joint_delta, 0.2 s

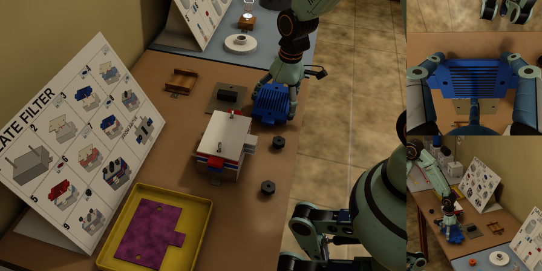R joints 27 11 130 10 30 -102, 298 -165 35, 0 -1 -100, 39 92 -1, 123, tips 0 -67 148, 56 29 148, -67 39 147. Torso joints 146. Camera 176 647 707, 29 -63 -72, -91 -42 0

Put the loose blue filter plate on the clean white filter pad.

R502483495495521504485t500505501i491500500m512493504
